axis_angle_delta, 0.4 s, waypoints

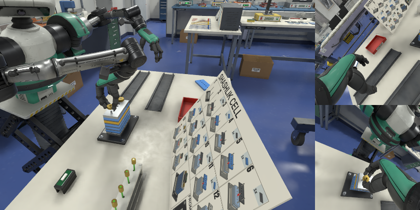R 429 -66 141, 0 0 -100, -99 14 0, 17, tips 15 32 124, 24 63 125, 6 64 125, -10 43 55, -22 42 51. L 413 322 183, 1 -1 -100, -98 20 -1, 77, tips 15 -1 124, 24 -93 126, 6 -93 125, -10 -40 66, -21 -39 60. Base. Camera 777 -516 496, -30 78 -54, 93 36 0

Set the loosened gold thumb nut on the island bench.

right position: 0.3 -6.3 -0.3; rotation: 0.00 0.00 -1.00 23.6; gripper: 0.2; thumb: 0.0 1.1 -0.3; index: -0.1 -0.4 -0.1; middle: 0.0 -0.7 -0.3; ring: 0.0 0.0 0.0; little: 0.1 -0.1 0.1
left position: 0.0 0.0 0.0; gripper: 7.7; thumb: 0.0 0.0 0.0; middle: 0.0 0.0 0.0; ring: 0.0 0.0 0.0; little: 0.0 0.0 0.0
base: 0.0 0.0 0.0
